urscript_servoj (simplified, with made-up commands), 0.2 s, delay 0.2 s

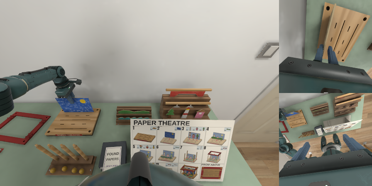R joints 149 -6 -123 40 -25 115 -137, 416 -5 662, 0 0 -100, 0 -100 0, 110. L joints 84 36 -109 35 106 -72 -92, 595 430 141, 0 0 -100, -100 -1 0, 16. Torso joints 474. Base. Head 0 41. Camera 113 0 630, 75 0 -66, 0 -100 0
right: servoj([2.5994, -0.1096, -2.1480, 0.6934, -0.4344, 2.0085, -2.3913])
right: rq_move(0)
left: servoj([1.4589, 0.6351, -1.9091, 0.6161, 1.8582, -1.2646, -1.6077])
left: rq_move(217)
set_torso([0.474])
set_base([0.000, 0.000, 0.0000])
set_head([0.0012, 0.7216])

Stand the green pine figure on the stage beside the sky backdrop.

right: servoj([2.6010, -0.1047, -2.1479, 0.7068, -0.4339, 2.0003, -2.3885])
left: servoj([1.6006, 0.7022, -1.9443, 0.8107, 1.8386, -1.3312, -1.4875])
left: rq_move(208)
set_torso([0.476])
set_base([0.000, 0.000, 0.0002])
